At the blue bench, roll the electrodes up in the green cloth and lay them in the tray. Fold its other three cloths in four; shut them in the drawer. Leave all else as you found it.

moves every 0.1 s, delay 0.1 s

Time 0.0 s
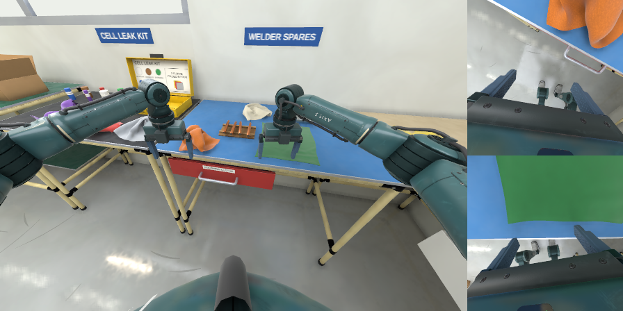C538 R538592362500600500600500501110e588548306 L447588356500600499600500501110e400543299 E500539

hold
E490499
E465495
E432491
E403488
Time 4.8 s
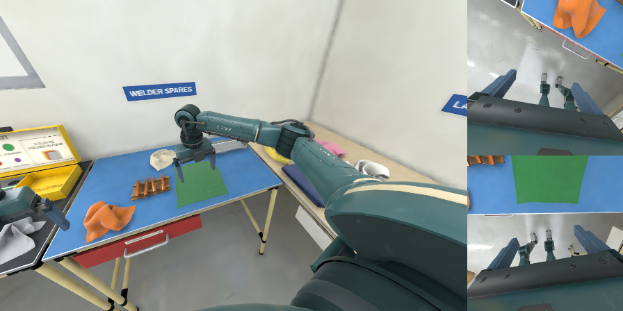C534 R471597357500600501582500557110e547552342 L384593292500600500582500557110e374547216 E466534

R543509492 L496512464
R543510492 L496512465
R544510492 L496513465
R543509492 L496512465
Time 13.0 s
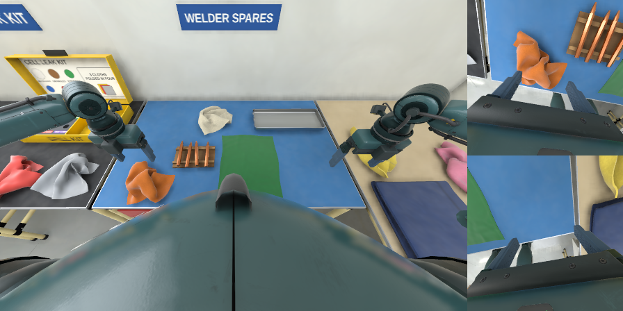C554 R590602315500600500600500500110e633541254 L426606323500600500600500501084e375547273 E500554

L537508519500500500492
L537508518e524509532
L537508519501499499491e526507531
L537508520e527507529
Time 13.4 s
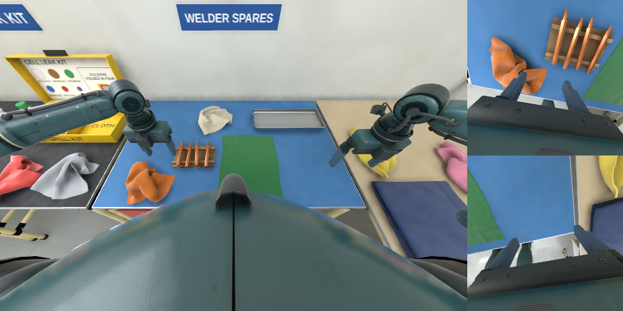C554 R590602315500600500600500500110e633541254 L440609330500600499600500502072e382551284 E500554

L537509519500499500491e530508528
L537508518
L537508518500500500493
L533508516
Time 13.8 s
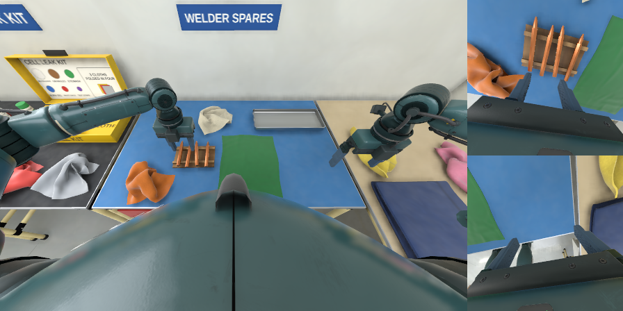C554 R590602315500600500600500500110e633541254 L456613339500600499600500503054e395554296 E500554

L529507514
L522505511501499499500
L515503508
L507501504
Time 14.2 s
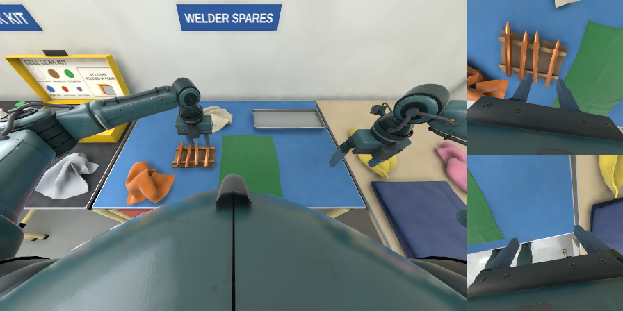C554 R590603315500600500600500500110e633541254 L469616345500600499600500504048e407556303 E500554

L502500501500500500497
L500500500
hold
hold
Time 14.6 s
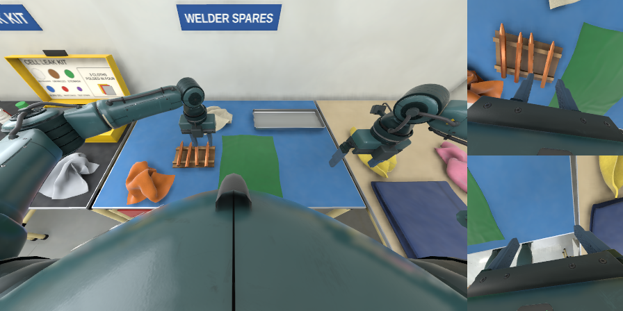C554 R590603315500600500600500500110e633541254 L471616346500600500600500504045e409557304 E500554

hold
L502506501500500500496
L504513501500500500489
L504522501
L504526501
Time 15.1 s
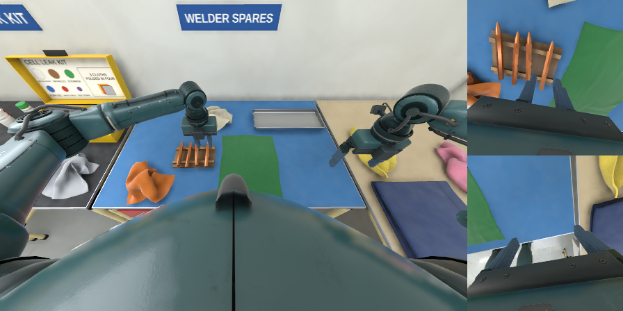C554 R590603315500600500600500500110e633541254 L472621346500600500600500504034e410559304 E500554

L502526501
L501523501501500500496e504507499
L500519500
L500512500
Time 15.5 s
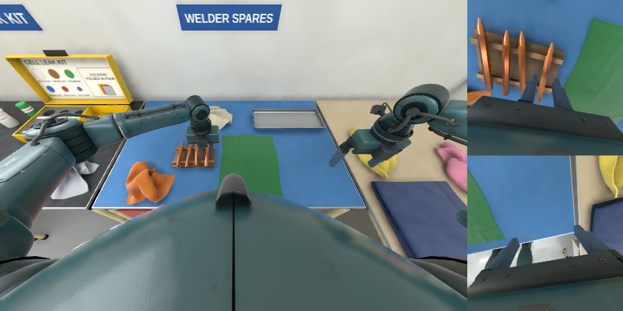C554 R590603315500600500600500500110e633541254 L472631346500600500600500504030e412563303 E500554

L500506500
L500502500
hold
hold
L500500500500500500470
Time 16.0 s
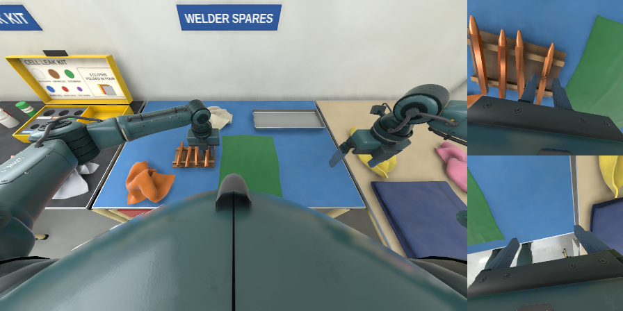C554 R590603315500600500600500500110e633541254 L472633346500600500600500504030e413564303 E500554

hold
hold
hold
hold
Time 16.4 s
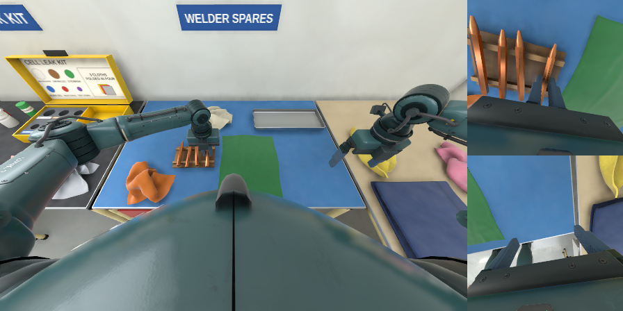C554 R590603315500600500600500500110e633541254 L472633346500600500600500504013e413564303 E500554

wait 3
L501489500500501500500
L503479499500504500500
L507479499500508500500
L510485498500513500500
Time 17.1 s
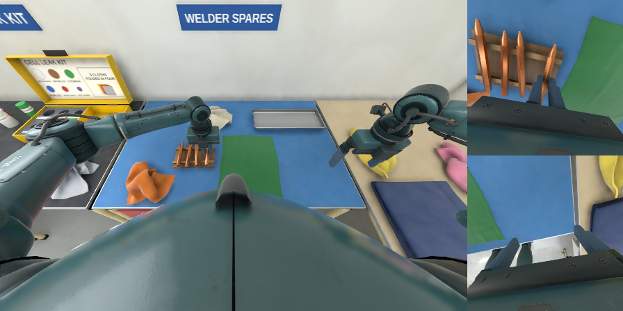C554 R590603315500600500600500500110e633541254 L473629346500600500600500502013e412562304 E500554

L513491497500516500500
L515494495500517500500
L516495492500517500500
L517496490500517500500
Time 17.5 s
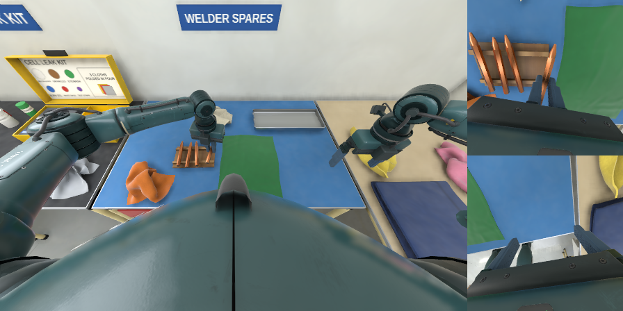C554 R590603315500600500600500500110e633541254 L478625345500600500598500480013e415560305 E500554

L518497489500517500500
L519497489500517500500e512496506
L519498488500517500500
L519498488500517500500
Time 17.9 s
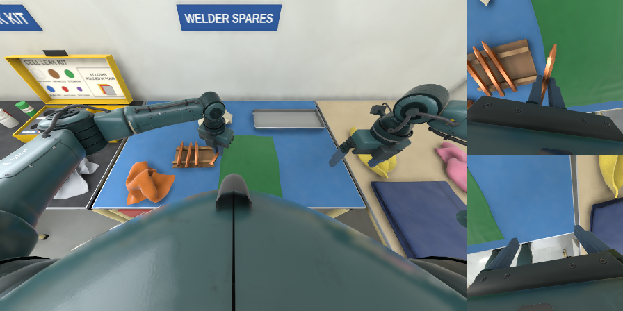C554 R590603315500600500600500500110e633541254 L486623341500600500590500456013e419559307 E500554

L518499489500517500500
L518499490500517500500
L518499490500517500500
L517499490500517500500
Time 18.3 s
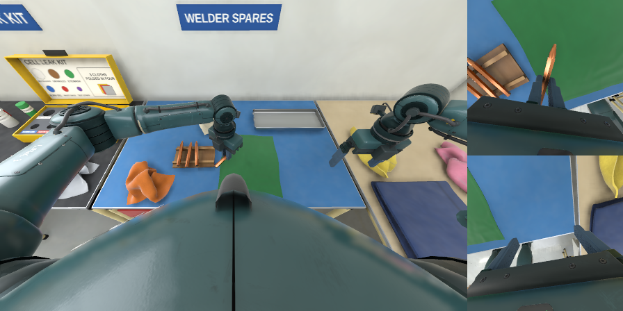C554 R590602315500600500600500500110e633541254 L494623336500600500575500434013e424559309 E500554

L517500490500517500500
L518501490500518500500
L519502490500518500500
L519503490500517500500
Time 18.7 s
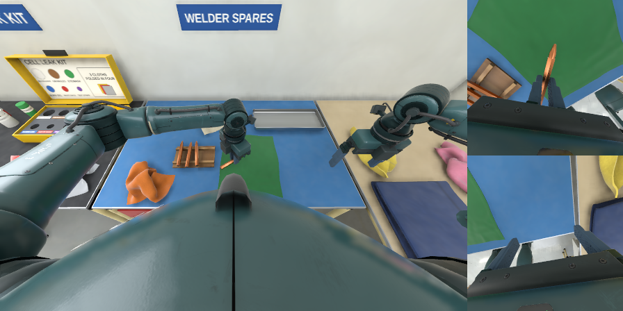C554 R590602315500600500600500500110e633541254 L501623331500600500556500417013e430559310 E500554

L519504490500517500500
L518504491500517500500e516498502
L515505492500517500500
L513505493500517500500
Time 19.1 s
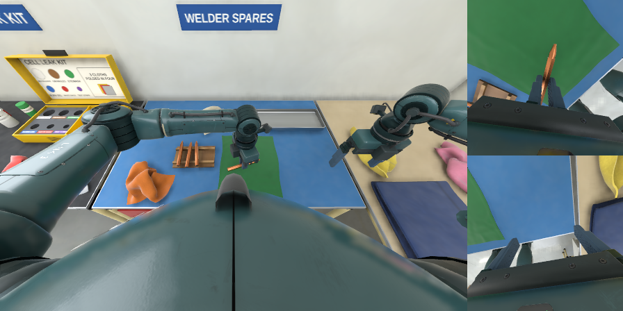C554 R590603315500600500600500500110e633541254 L509625327500600500533500406013e437560311 E500554

L511507494500517500500
L509509496501516500500
L505512497501513500500
L501515499500508500500
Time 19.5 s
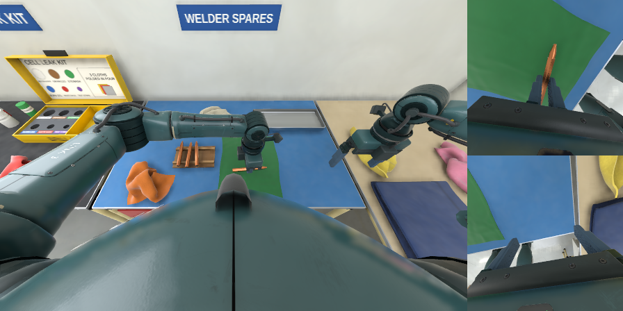C554 R590603315500600500600500500110e633541254 L514628325500600500508500400013e442560311 E500554

L500516500500504500500
L500516500
L500511500
hold
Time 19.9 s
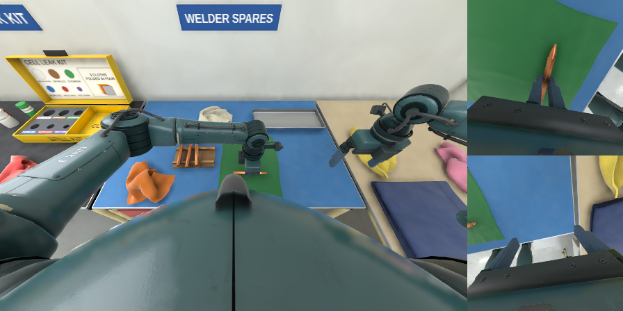C554 R590603315500600500600500500110e633541254 L514635325500600500500500400013e443564310 E500554

hold
L500499500
hold
L500501500
L500503500
L500504500
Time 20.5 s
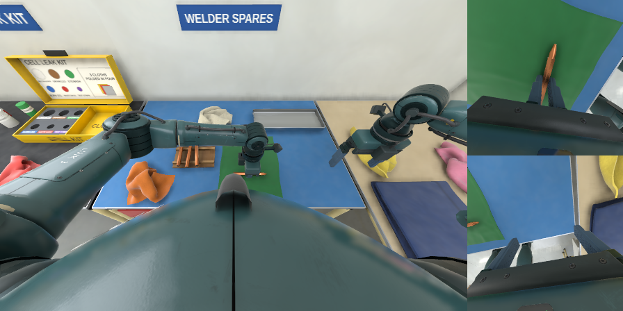C554 R590603315500600500600500500110e633541254 L514636325500600500500500400013e443564310 E500554

L500503500
hold
L500501499
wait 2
L500500500499500500511
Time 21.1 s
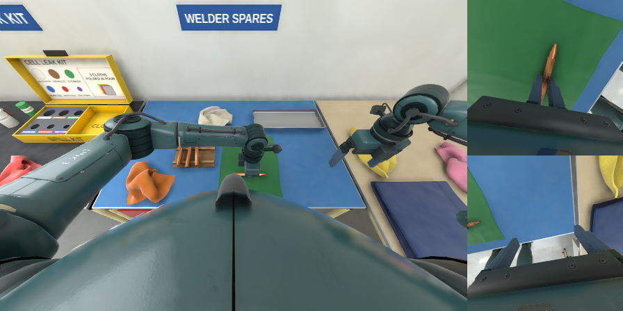C554 R590603315500600500600500500110e633541254 L515637325500600501500501400013e443565309 E500554

L500499500
hold
hold
L500499500
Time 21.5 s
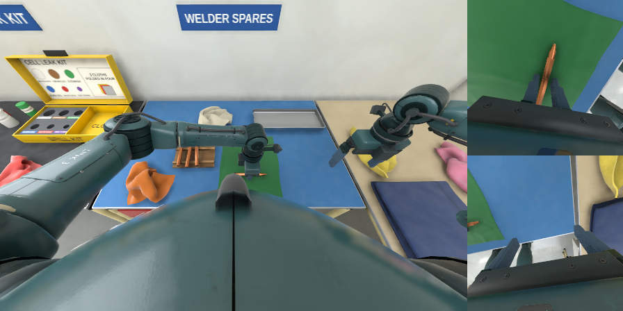C554 R590603315500600500600500500110e633541254 L515637325500600500500500400024e443565309 E500554

hold
hold
hold
L500489500
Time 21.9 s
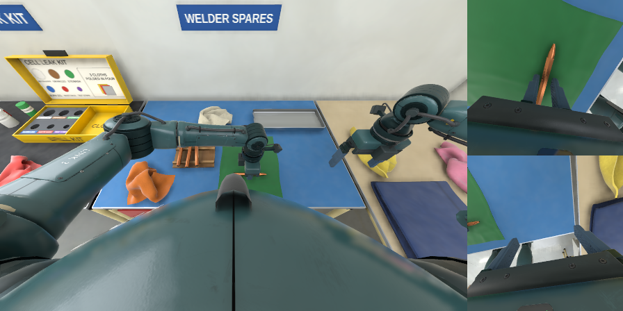C554 R590603315500600500600500500110e633541254 L515637325500600500500500400024e443565309 E500554

L500478500
L499474500500497500500e496485506
L498477501500494500500
L496483503500489500500
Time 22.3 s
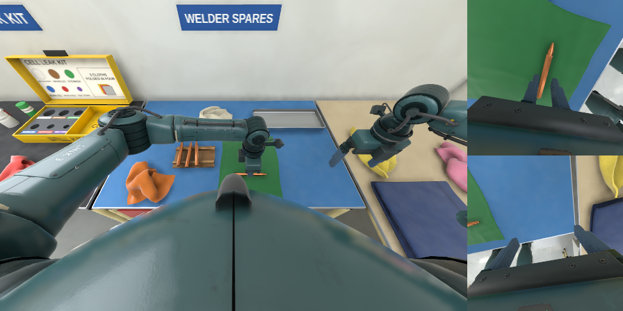C554 R590602315500600500600500500110e633541254 L514628325500600500503500400024e441559311 E500554

L493490504500485500500
L488494505500483500500
L484495508500483500500
L481496510500483500500
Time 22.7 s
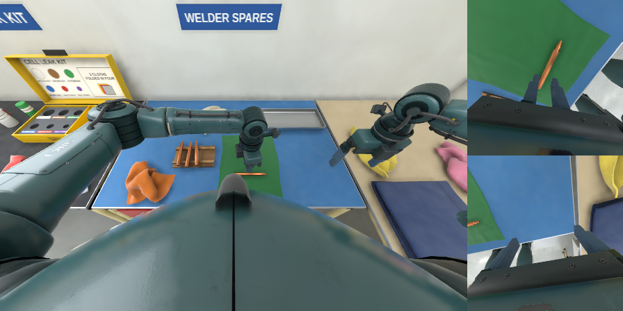C554 R590602315500600500600500500110e633541254 L511624326500600500522500402024e438558312 E500554

L479496510500484500500
L477497511500484500500
L476497512500483500500
L476498511499483500500
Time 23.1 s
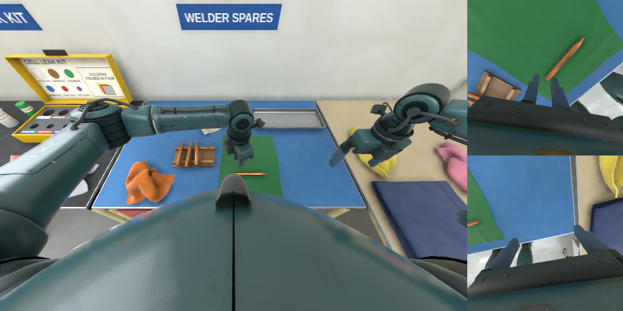C554 R590602315500600500600500500110e633541254 L501622331500600500548500412024e428558310 E500554

L476498511499483500500
L477499511500483500500
L478500510500483500500e483496496
L479500509500483500500
